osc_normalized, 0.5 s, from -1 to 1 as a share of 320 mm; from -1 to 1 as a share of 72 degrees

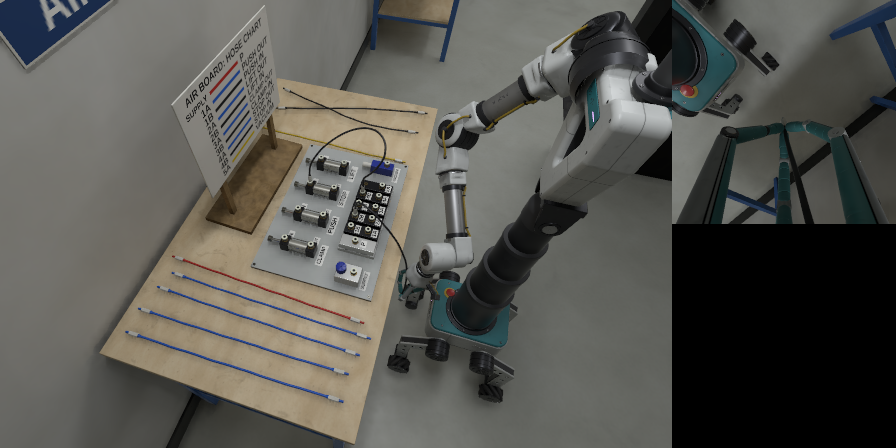R 281 108 614, 19 0 -98, 95 26 19, 4, tips 0 -7 200, 8 5 200, -7 5 200. Base. Camera 331 692 1841, 17 -53 -83, -95 -30 -1

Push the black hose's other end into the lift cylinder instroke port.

[-0.096, -0.033, 0.338, -0.013, 0.027, 0.072, 1.00, 0.000, 0.004, -0.001, -0.005, -0.003, -0.002, 0.006, -0.003, -0.002, 0.000, 0.000, 0.000]
